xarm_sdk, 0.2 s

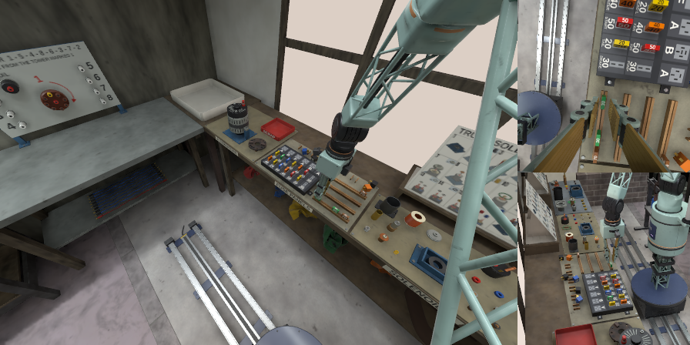R 564 408 57, 1 0 -100, 100 -1 1, 22. Base. Camera 35 266 711, 47 48 -74, 71 -70 0
arm.set_servo_cartesian([563.8, 408.1, 56.8, 179.7, -0.2, 89.6])
arm.set_gripper_position(108)
base.move(0.0, 0.0, 0.0)

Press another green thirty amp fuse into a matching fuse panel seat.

arm.set_servo_cartesian([562.4, 408.1, 51.8, 180.0, 0.2, 89.6])
base.move(0.0, -0.2, 0.0)
